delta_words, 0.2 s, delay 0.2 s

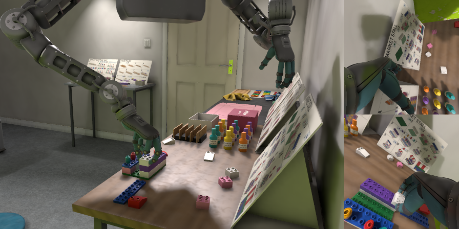R -72 325 814, 0 100 0, 91 0 -42, 25, tips 15 25 124, 24 65 125, 6 65 124, -10 42 56. L 348 82 999, -16 89 43, -30 -46 83, 96, tips 15 12 123, 21 -106 124, 4 -106 125, -13 -107 122. Base. Camera 390, 0 22 97, 100 -2 0

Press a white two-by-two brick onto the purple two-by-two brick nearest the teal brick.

R right 2 up 6 tipaway 0 open 8t500495500i500505500m500504500r500500501 L right 0 B500500500
